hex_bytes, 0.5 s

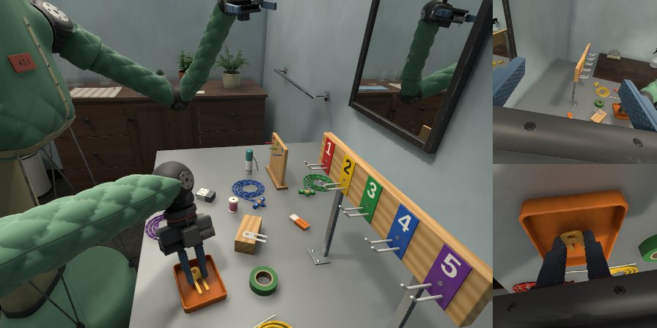R -88 507 396, 26 88 -39, 84 0 55, 22. L 29 2 952, 43 7 -90, -90 12 -42, 110. Camera 531, 2 50 87, 100 -4 0

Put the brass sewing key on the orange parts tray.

81C805827800800800A8A8048057FD800800800000
